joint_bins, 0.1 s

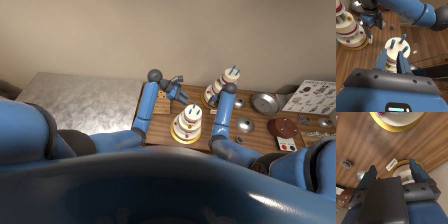R joints 11 15 93 0 -108 -150, 515 -299 235, 0 0 -100, 65 76 0, 94. L joints -15 15 111 56 -108 122, 442 -62 415, -14 -78 -62, -98 18 0, 29. Torso joints 835. Base. Camera 91 6 979, 42 5 -90, 11 -99 0

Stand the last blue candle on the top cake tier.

128 128 128 128 128 128 255 137 126 125 130 124 120 80 128 128 128 128
